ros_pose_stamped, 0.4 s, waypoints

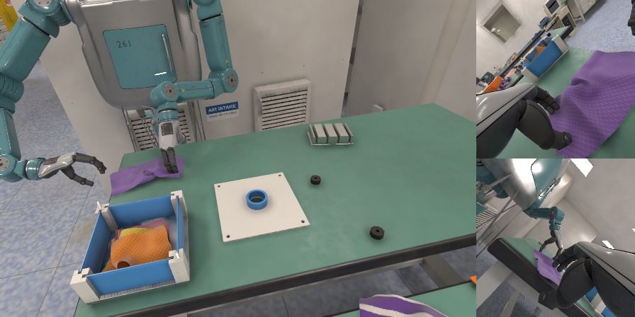R 381 -193 20, 1 65 -76, 2 76 65, 55, tips 15 12 124, 21 82 126, 4 82 125. L 382 49 16, 0 0 -100, -100 -1 0, 49, tips 15 -15 124, 21 -79 125, 4 -79 125. Base. Camera 1102 175 503, -81 10 -57, 18 98 -8
right_pose: {position: {x: 0.3810, y: -0.1929, z: 0.0201}, orientation: {x: 0.012, y: 0.937, z: 0.348, w: 0.002}}
right_gripper: {position: 0.0551}
right_thumb: {thumb_x: 0.0150, thumb_y: 0.0119, thumb_z: 0.1245}
right_index: {index_x: 0.0209, index_y: 0.0819, index_z: 0.1256}
right_middle: {middle_x: 0.0042, middle_y: 0.0821, middle_z: 0.1252}
left_pose: {position: {x: 0.3815, y: 0.0486, z: 0.0156}, orientation: {x: -0.709, y: 0.705, z: 0.002, w: 0.000}}
left_gripper: {position: 0.0495}
left_thumb: {thumb_x: 0.0150, thumb_y: -0.0145, thumb_z: 0.1241}
left_index: {index_x: 0.0211, index_y: -0.0791, index_z: 0.1252}
left_middle: {middle_x: 0.0043, middle_y: -0.0789, middle_z: 0.1252}
base: {forward: 0.0000, left: 0.0000, turn_left: 0.000}

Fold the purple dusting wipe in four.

right_pose: {position: {x: 0.3892, y: -0.1729, z: 0.0066}, orientation: {x: 0.018, y: 0.923, z: 0.385, w: 0.005}}
right_gripper: {position: 0.0550}
right_thumb: {thumb_x: 0.0151, thumb_y: 0.0115, thumb_z: 0.1244}
right_index: {index_x: 0.0208, index_y: 0.0822, index_z: 0.1255}
left_pose: {position: {x: 0.3839, y: 0.0437, z: 0.0137}, orientation: {x: -0.682, y: 0.732, z: 0.002, w: -0.001}}
left_gripper: {position: 0.0496}
left_thumb: {thumb_x: 0.0151, thumb_y: -0.0146, thumb_z: 0.1241}
left_index: {index_x: 0.0210, index_y: -0.0792, index_z: 0.1252}
left_middle: {middle_x: 0.0043, middle_y: -0.0799, middle_z: 0.1259}
